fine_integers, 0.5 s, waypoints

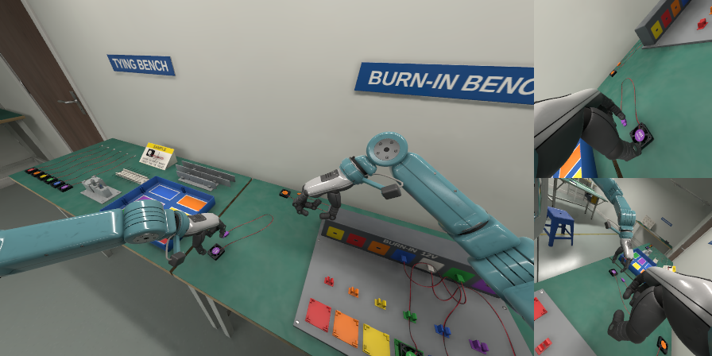R 479 -117 164, -14 8 -99, 21 98 5, 14, tips 17 26 106, 17 67 108, 6 44 74. L 484 162 48, 3 -2 -100, -80 60 -3, 34, tips 15 -13 125, 15 -80 125, 6 -44 74. Base. Head 0 37. Camera 175 0 519, 80 0 -60, 0 -100 0
47947,-11731,16446,-3095,-29784,-945,1424,1732,2627,10629,1730,6728,10773,629,4372,7414,48425,16218,4836,-13997,27936,-454,3392,1500,-1290,12481,1541,-7985,12516,625,-4379,7435,0,0,0,19,6427

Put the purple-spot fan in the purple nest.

48081,-11691,16463,-4909,-26516,-1528,1507,1694,2620,10652,1729,6749,10784,630,4401,7410,48524,16125,465,-14307,27785,-461,3408,1513,-1299,12483,1528,-8032,12494,625,-4348,7430,-4,-8,-1,20,6434
